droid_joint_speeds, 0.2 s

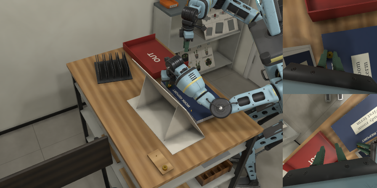R joints 143 28 -99 90 -71 90 -127, 539 -128 177, 0 1 -100, -14 99 1, 33. L joints 94 12 -45 76 62 -97 147, 617 50 42, 7 -34 -94, -98 -19 0, 19. Torso joints 334. Base. Camera 645 1238 1020, 8 -74 -66, -99 -11 0

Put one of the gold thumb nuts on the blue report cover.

[0.00, -0.01, 0.00, -0.01, 0.00, 0.00, 0.00, 0.70, -0.03, 0.04, 0.03, 0.06, -0.02, 0.01, 0.08, 1.00, 0.000, 0.000, 0.000, 0.00]
